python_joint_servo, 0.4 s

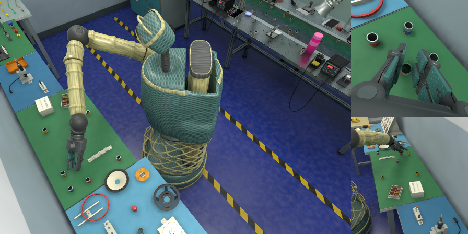R joints 116 -6 73 107 74 27 50, 493 466 857, 12 71 -70, 99 -16 1, 22. Torso joints 443. Camera -46 938 1987, 3 -58 -81, -100 -5 1
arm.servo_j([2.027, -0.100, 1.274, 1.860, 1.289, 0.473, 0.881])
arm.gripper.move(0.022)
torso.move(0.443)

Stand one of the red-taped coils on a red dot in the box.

arm.servo_j([2.106, -0.017, 1.303, 1.903, 1.392, 0.501, 0.856])
arm.gripper.move(0.018)
